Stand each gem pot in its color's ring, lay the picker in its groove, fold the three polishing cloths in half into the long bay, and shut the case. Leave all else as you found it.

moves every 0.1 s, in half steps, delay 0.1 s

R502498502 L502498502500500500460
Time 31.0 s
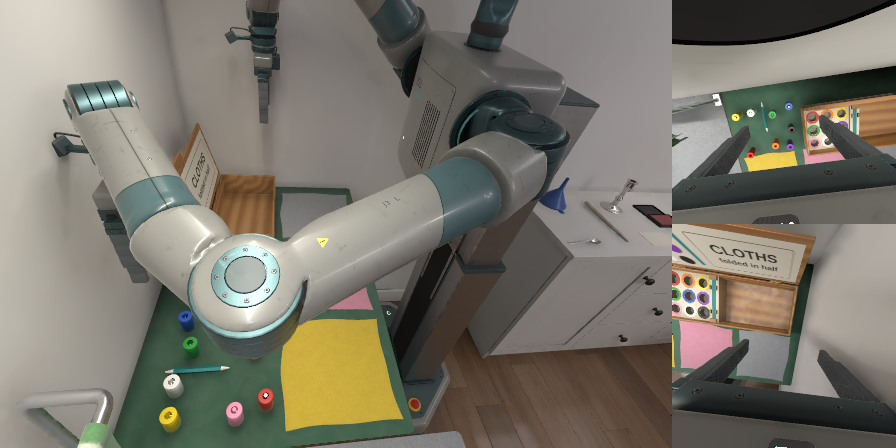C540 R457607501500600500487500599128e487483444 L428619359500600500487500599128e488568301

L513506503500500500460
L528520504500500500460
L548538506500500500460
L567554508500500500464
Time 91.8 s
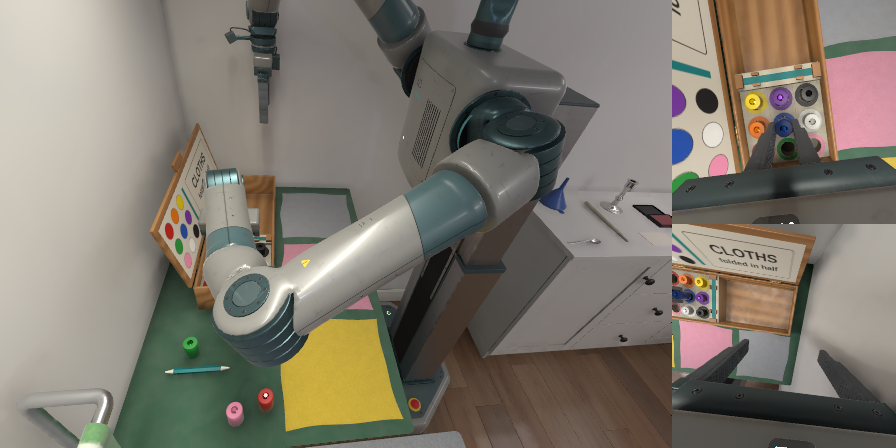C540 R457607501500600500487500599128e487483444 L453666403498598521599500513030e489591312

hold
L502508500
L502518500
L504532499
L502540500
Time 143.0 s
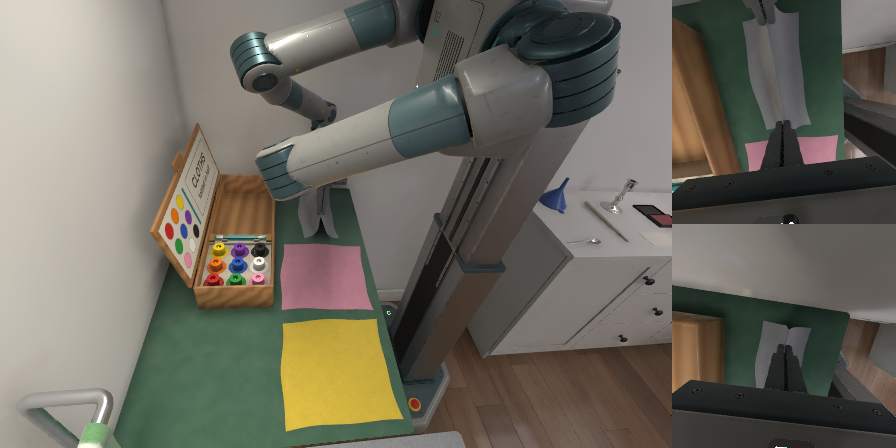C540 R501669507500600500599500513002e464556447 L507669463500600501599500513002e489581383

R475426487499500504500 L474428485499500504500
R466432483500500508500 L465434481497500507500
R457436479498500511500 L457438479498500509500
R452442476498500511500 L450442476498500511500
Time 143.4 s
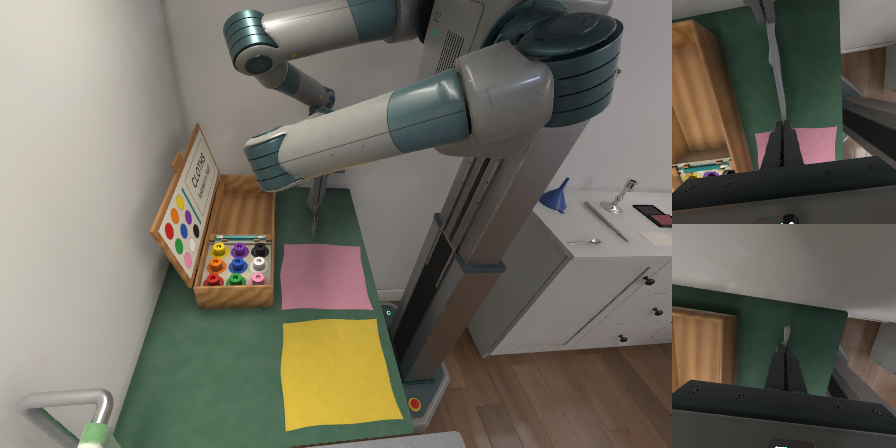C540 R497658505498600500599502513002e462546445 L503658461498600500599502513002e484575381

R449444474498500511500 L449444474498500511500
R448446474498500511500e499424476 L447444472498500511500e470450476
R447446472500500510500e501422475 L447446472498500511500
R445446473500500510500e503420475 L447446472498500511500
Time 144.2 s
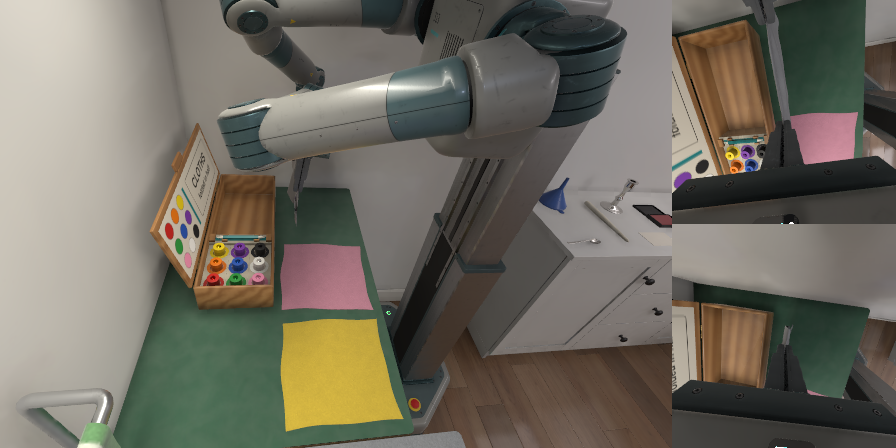C540 R481642497488599499598512513002e462524437 L487642453488599498598513513002e477562374

R491488494 L491488494
hold
hold
hold
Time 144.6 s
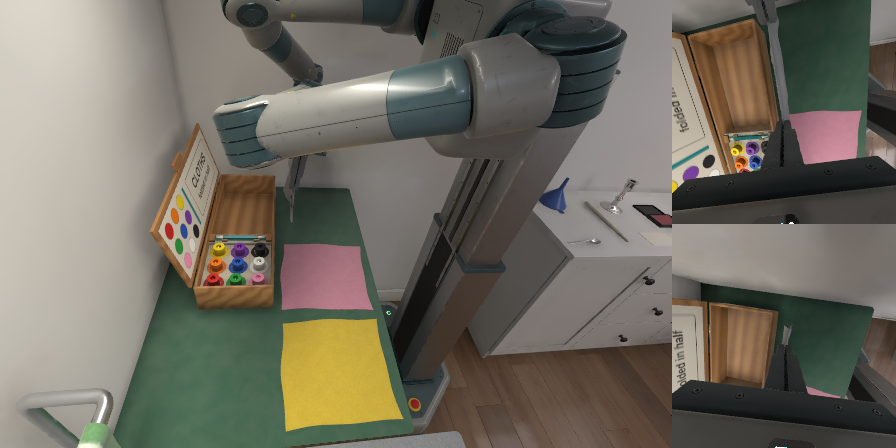C540 R479641496487599498598514513002e462521436 L485640452486599498598514513002e476560372

hold
hold
R503496497
R505496497
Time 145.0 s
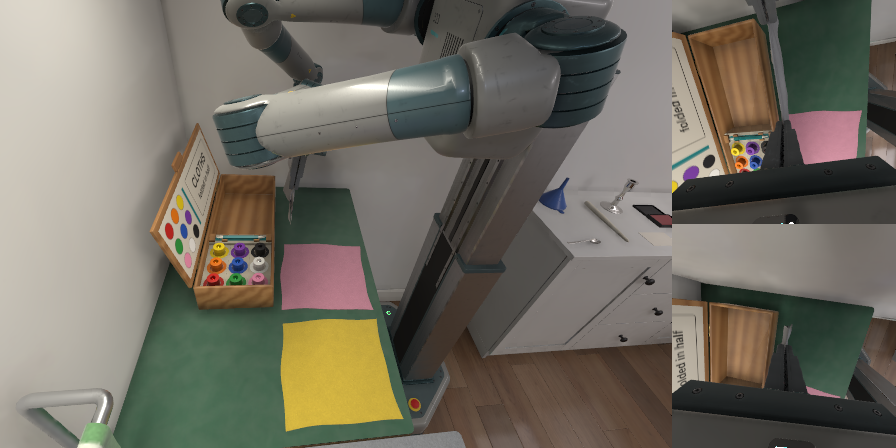C540 R479641496486599498598514513002e462521436 L485640452486599498598514513002e476559372

hold
hold
hold
hold
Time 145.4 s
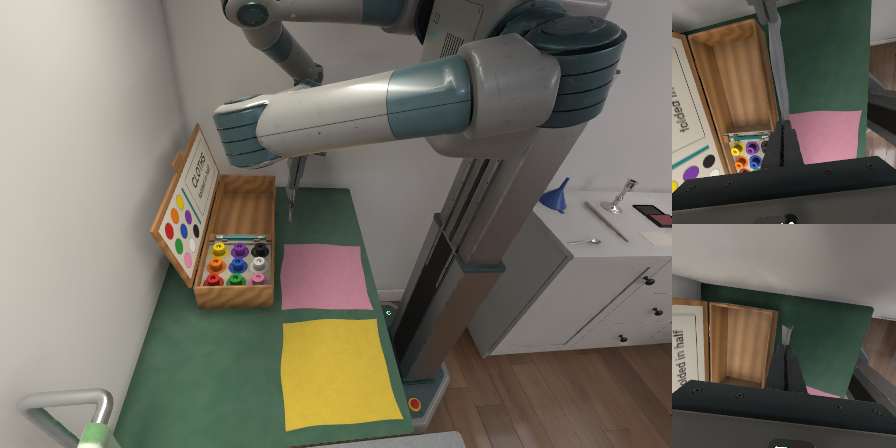C540 R479640496486599498598514513002e463521436 L485640452486599498598514513002e476559372

hold
hold
hold
hold
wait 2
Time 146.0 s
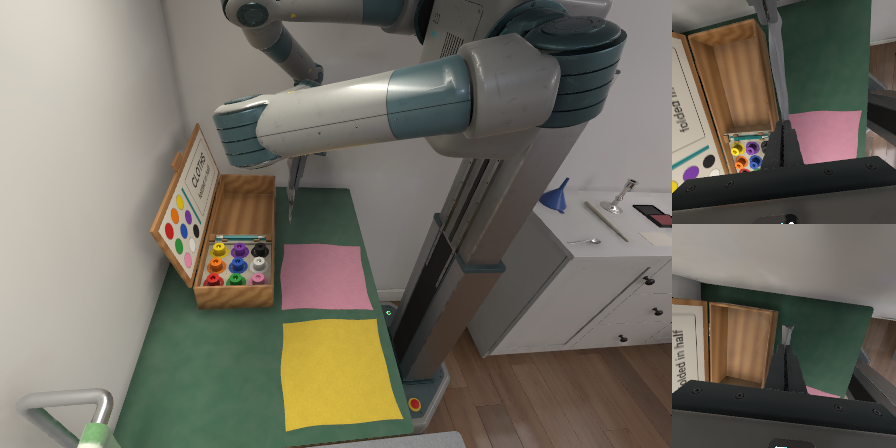C540 R479640496486599498598514513002e463521436 L485640452486599498598514513002e476559372

R500498498 L502498498
R489496494500500502500 L491496494500502502500
R475494489501500504500 L475494489
R457492482501500506500 L455492481499500506500
R442490478499500506500 L442490476499500506500
R433490475499500506500 L433490473500500508500
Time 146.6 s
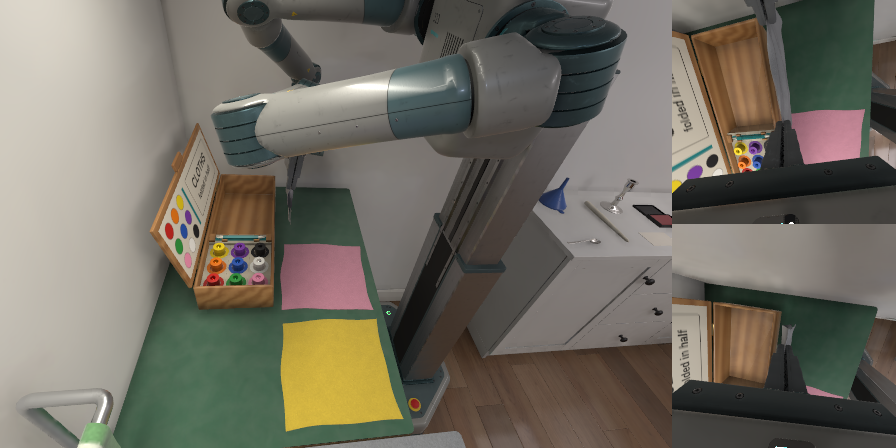C540 R476640495485599498598515513002e463520435 L482640451486599498598515513002e475559371

R429488474500500508500 L429490474500500508500
R427490475500500508500e508466490 L427490475500500508500
R428490477500500508500 L428492477500500508500
R426492479500500508500 L426492479500500508500
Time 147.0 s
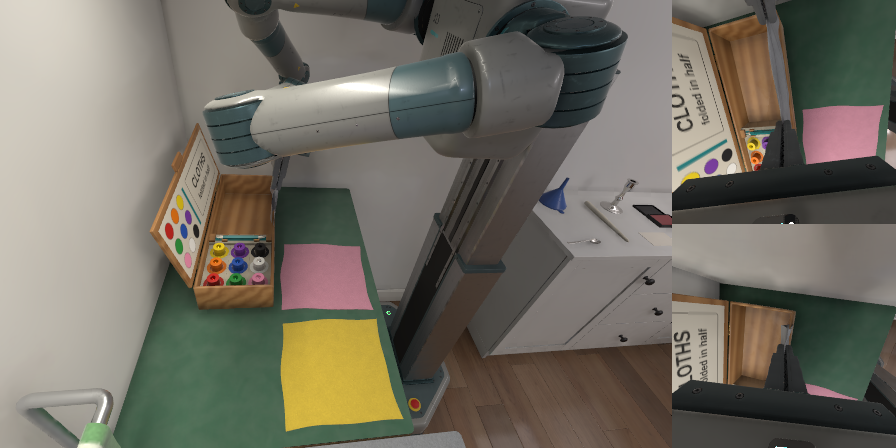C540 R466639491482598498597518513002e465515432 L471639447482598498597518513002e474556367

R424494481499500506500 L424496481
R425498483499500506500 L425498483499500506500
R425500485499500506500 L425500485499500506500e494484493
R426500487499500506500 L426500487499500506500
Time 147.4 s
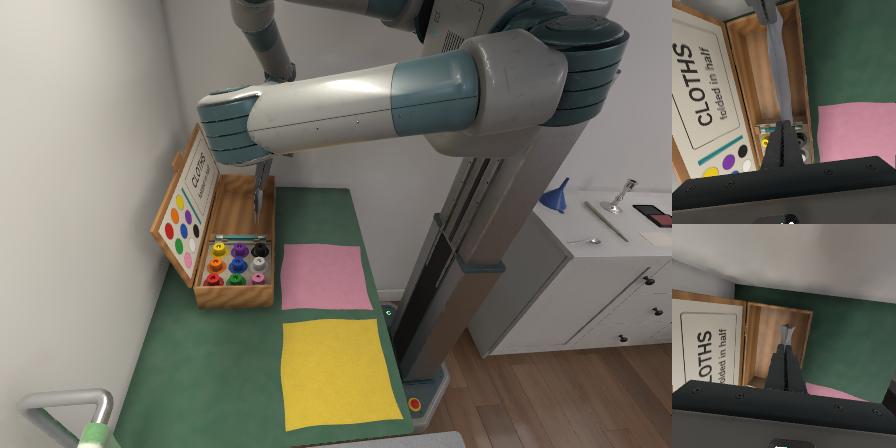C540 R454638488479598497597522513002e466511431 L459638444479598498597521513002e473553364

R426500489499500506500 L424500488499500506500
R424502490499500506500 L424500490499500506500
R424502490499500506500e490494522 L424502490499500506500
R426508489499500506500 L426510489499500506500
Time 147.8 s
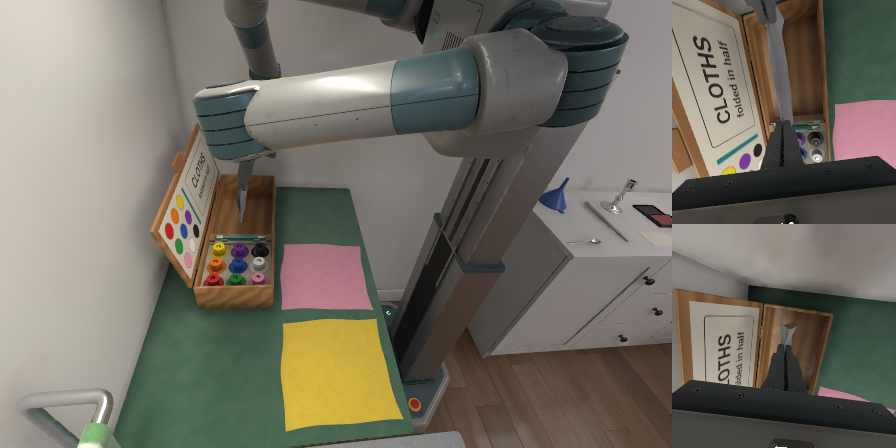C540 R442639486476597497596524513002e465509433 L447639443476597497596524513002e472551363

R428516491499500506500 L428518489499500506500
R437530491 L437532491
R445544493 L447544493
R460556494 L462554494501500504500
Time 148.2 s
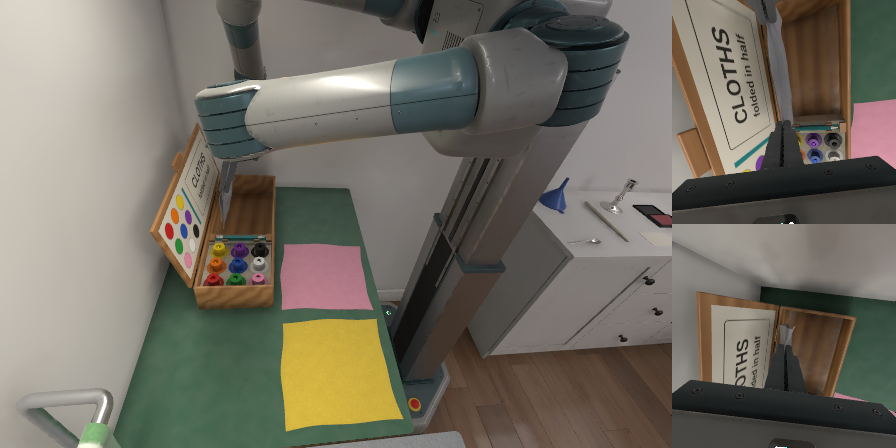C540 R431641485474596497596527512002e464510436 L436641441474596496596526512002e473552364

R472564496 L474564495
R485570497 L483570497
R489568496 L489570496e515540521
R493558497500500502500 L493560497
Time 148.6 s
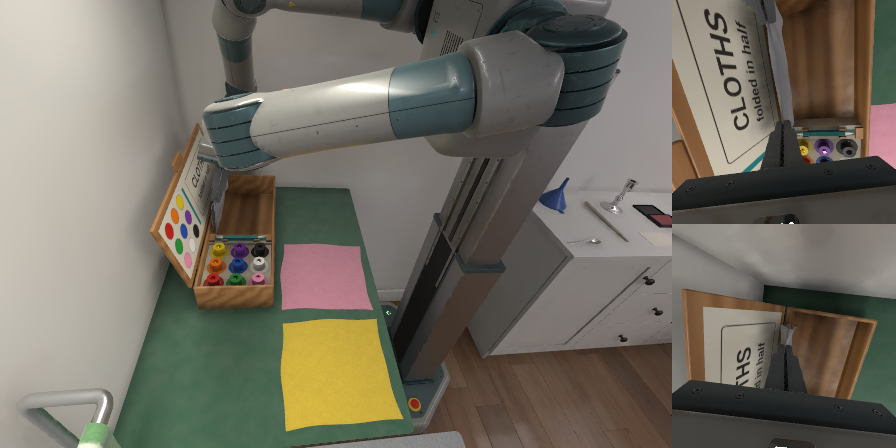C540 R425650484473596496595527513002e462518438 L431651440473596496595527513002e475558367

R496544499 L495544497
R500526498 L500526498
hold
hold
